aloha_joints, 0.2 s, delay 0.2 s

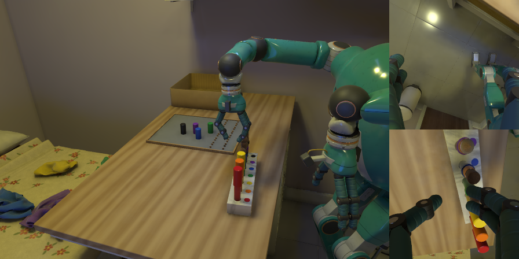R joints 117 34 -77 75 102 -88 -85, 531 24 951, -4 7 -100, -88 48 6, 32, tips 0 -25 145, 12 24 146, -12 24 146. L joints 112 110 -87 125 -75 83 -51, 375 378 955, 0 0 -100, 0 -100 0, 126, tips 0 75 145, 12 -74 147, -12 -74 147. Torso joints 418. Camera 706 899 1411, -5 -90 -44, -100 8 -4
[1.963, 1.913, -1.524, 2.181, -1.311, 1.455, -0.896, 1.00, 0.000, 0.075, 0.145, 0.012, -0.074, 0.147, -0.012, -0.074, 0.147, 2.045, 0.596, -1.345, 1.314, 1.781, -1.542, -1.481, 0.25, 0.000, -0.025, 0.145, 0.012, 0.024, 0.146, -0.012, 0.024, 0.146, 0.418]

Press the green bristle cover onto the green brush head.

[1.962, 1.912, -1.526, 2.181, -1.313, 1.454, -0.896, 1.00, 0.000, 0.075, 0.145, 0.012, -0.074, 0.147, -0.012, -0.074, 0.147, 1.959, 0.822, -1.364, 1.476, 1.754, -1.519, -1.565, 0.25, 0.000, -0.024, 0.145, 0.012, 0.024, 0.146, -0.012, 0.024, 0.146, 0.419]
